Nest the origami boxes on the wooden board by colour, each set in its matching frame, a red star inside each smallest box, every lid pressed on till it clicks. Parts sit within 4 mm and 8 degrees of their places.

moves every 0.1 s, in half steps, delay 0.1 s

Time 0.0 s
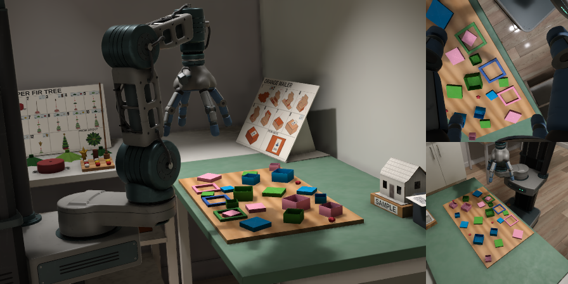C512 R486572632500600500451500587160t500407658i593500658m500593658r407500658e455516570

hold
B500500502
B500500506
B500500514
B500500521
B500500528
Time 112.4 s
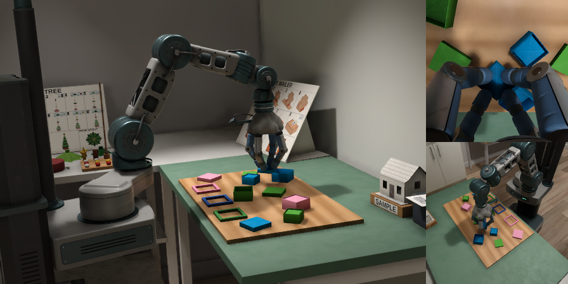C512 R531614688501600500550500587026t500478658i521500658m500523658r476500658e468524663

R446506546
R465504530500502500500
R484504513
hold
hold
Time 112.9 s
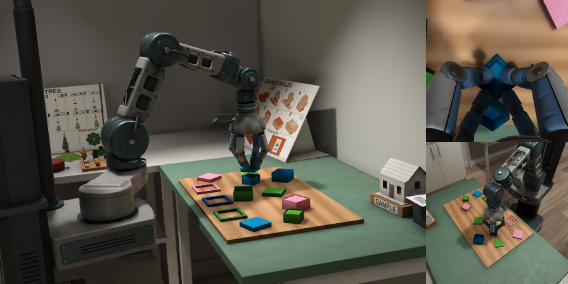C512 R522615695501600500551500586026t500478658i521500658m500523658r476500658e462523665

hold
hold
R506502500498500510500
R512506502496500517500
R514512503496500517500
R508512503497500514500
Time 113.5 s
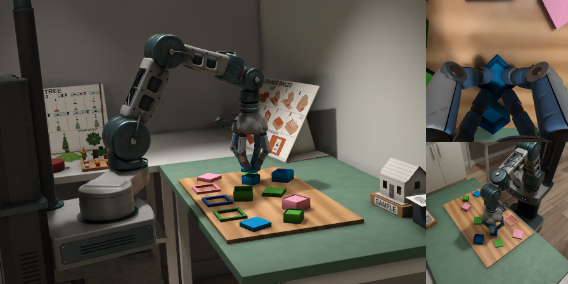C512 R524616695495600498551504586026t500478658i521500658m500523658r476500658e467525666

R503512501498500510500
R500512500500500504500
R497508497
R494504496
R493502499501500497500
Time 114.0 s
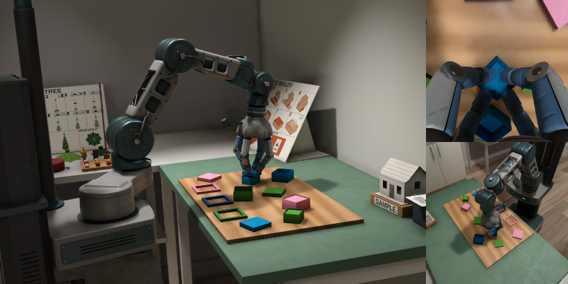C512 R524619695488599497551509586026t500478658i521500658m500523658r476500658e472527667

R493500499500500496500
R491502499502500490500
R493506499504500483500
R492506497504500483500
R495504498502500488500
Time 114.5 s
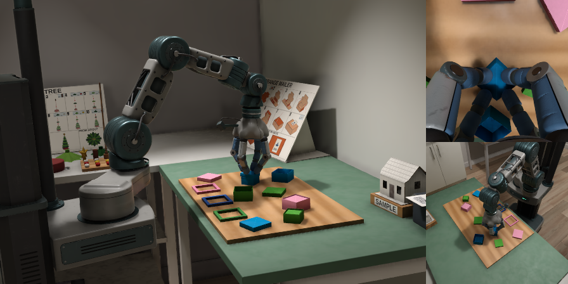C512 R522620695496600499552503586026t500478658i521500658m500523658r476500658e465524666

hold
hold
hold
R500504500
R500508500
